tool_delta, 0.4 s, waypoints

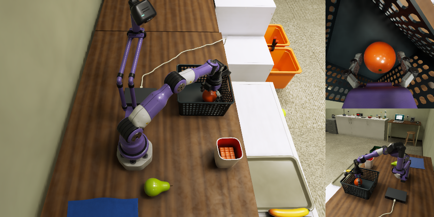R 229 902 717, 0 100 0, 64 0 -76, 82. Camera 934, 0 81 58, 100 0 0

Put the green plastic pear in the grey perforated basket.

R494506416499500497501
